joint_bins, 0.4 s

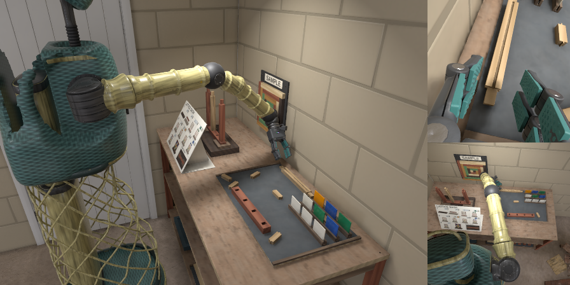R joints 95 -13 6 46 -50 -74 132, 945 -151 897, -2 -70 -71, -100 4 0, 50. Torso joints 784. Base. Camera 125 -1334 1670, 31 84 -44, 94 -35 -2

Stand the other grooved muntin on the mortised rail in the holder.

126 130 126 128 127 131 128 114 128 128 128 128
